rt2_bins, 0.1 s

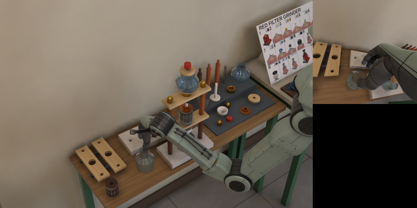R 635 178 155, 12 13 -98, 78 -62 2, 50, tips 20 21 149, 30 90 150, 8 90 150, -13 48 79. Base. Camera -292 994 1509, 53 -51 -68, -71 -71 -2

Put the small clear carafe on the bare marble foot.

0 128 128 122 130 128 121 148 128 124 129 128 131 128 128 131 129 128 128 129 128 128 128
